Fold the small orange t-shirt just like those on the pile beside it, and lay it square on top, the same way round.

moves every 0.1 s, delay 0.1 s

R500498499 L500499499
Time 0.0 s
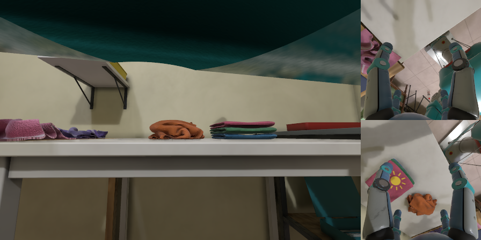C493 R555436341499600500402499483126t500427623i572500623m500572623r428500623e592419291 L458440311500600500598500517126t500573623i573500623m500427623r427500623e411416264 E489493

B505500494
R500499499 B518500481
R501500501 L501499501 B533499463
R502501502 B542498452
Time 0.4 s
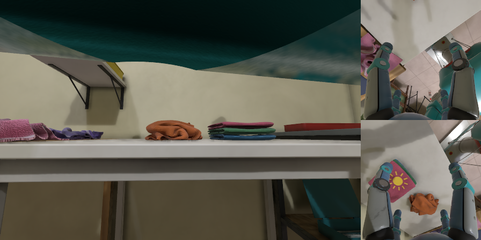C493 R555436341499600500402499482126t500427623i572500623m500572623r428500623e591419290 L458440311500600501598500517126t500573623i573500623m500427623r427500623e411416261 E489493

B541497453
B533495470
B519494494
R498497498 L499498497
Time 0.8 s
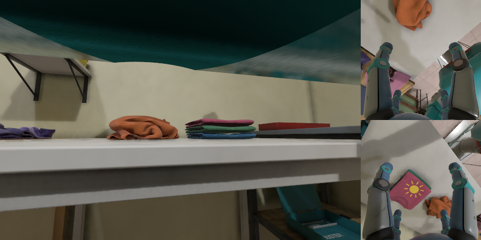C493 R555436341499600500402499483126t500427623i572500623m500572623r428500623e592419289 L458440311500600500598500517126t500573623i573500623m500427623r427500623e411416262 E489493

hold
R501498498
hold
hold
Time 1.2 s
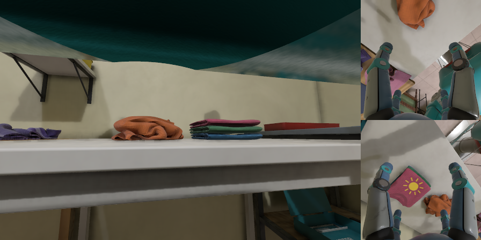C493 R555436341499600500402499483126t500427623i572500623m500572623r428500623e592419290 L458440311500600500598500517126t500573623i573500623m500427623r427500623e411416264 E489493

hold
hold
hold
B500500500
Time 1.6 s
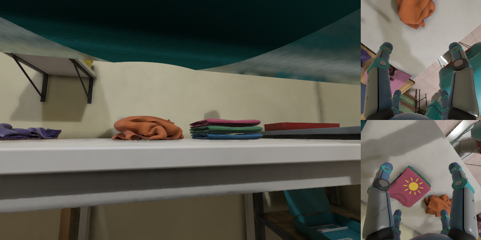C493 R555436341499600500402499483126t500427623i572500623m500572623r428500623e592419291 L458440311500600500598500517126t500573623i573500623m500427623r427500623e411416264 E489493

R500499499 L500499499
hold
Re502495498 Le498496499
L500499499
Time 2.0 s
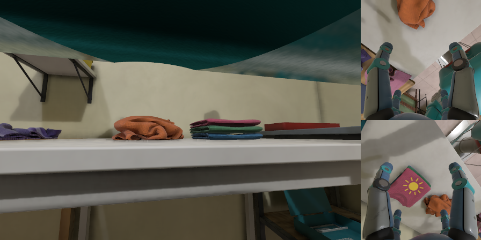C493 R555436341499600500402499483126t500427623i572500623m500572623r428500623e592419291 L458441311500600500598500517126t500573623i573500623m500427623r427500623e411416264 E489493

R501499499e504493498 Le497493499
Re505493499 Le497493499
Re505491498 Le497491498
Re505491498 Le497491499
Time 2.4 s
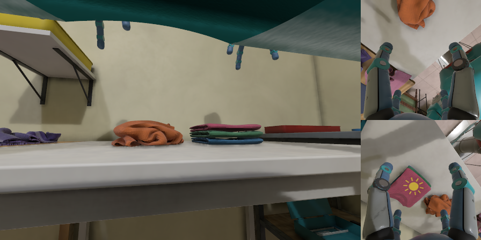C493 R555440341499600500402499483126t500427623i572500623m500572623r428500623e594420290 L458445311500600500598500517126t500573623i573500623m500427623r427500623e410417263 E489493

R500500499e505490498 L500500500e497490498
Re506489498 Le497488498
Re506487498 Le496487498
Re505486497 Le496486498
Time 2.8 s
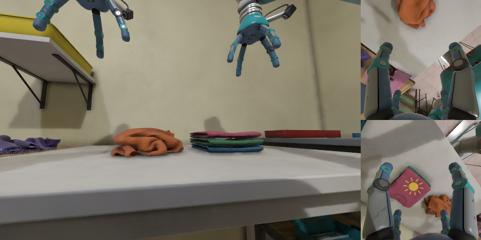C493 R555447341499600500402499483126t500427623i572500623m500572623r428500623e596421289 L458451311500600500598500517126t500573623i573500623m500427623r427500623e408419262 E489493

Re505486498 Le497486498
Re505485498 Le497485499
Re505484498 Le497485499
Re505484498 Le497484499
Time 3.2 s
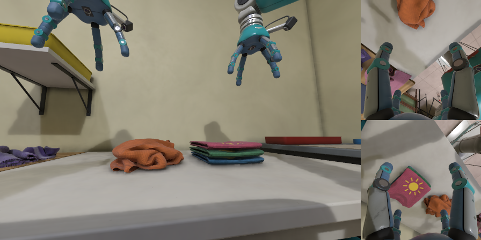C493 R555455341499600500402499483126t500427623i572500623m500572623r428500623e598423288 L458459311500600500598500517126t500573623i573500623m500427623r427500623e407421262 E489493

Re505484498 Le498484499
Re504483498 Le498484499
R500499498e504483498 Le498484500
Re504483499 Le499484500
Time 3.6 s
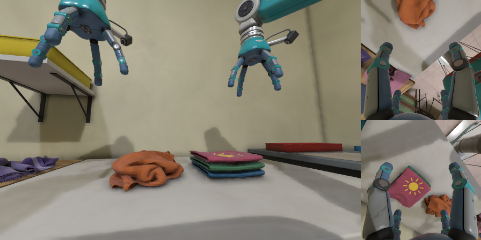C493 R554464341499600500401499483126t500427623i572500623m500572623r428500623e600425287 L458469312500600500598500517126t500573623i573500623m500427623r427500623e406423261 E489493

R501499499e503484499 Le499484500
Re503484499 Le499485501
Re502484500 Le499484501
Re502484500 L500499500e500484501
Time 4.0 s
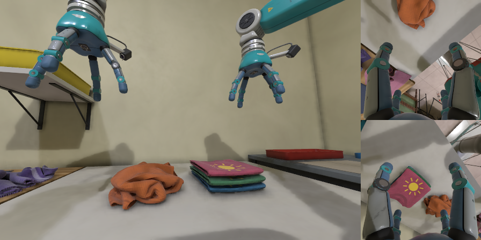C493 R555474342499600500401499483126t500427623i572500623m500572623r428500623e601427287 L458478312500600500598500517126t500573623i573500623m500427623r427500623e405425261 E489493

Re502484500 Le500484501
Re501484501 Le500485502
Re501484501 Le500485502
R500498498e501484501 Le500485502
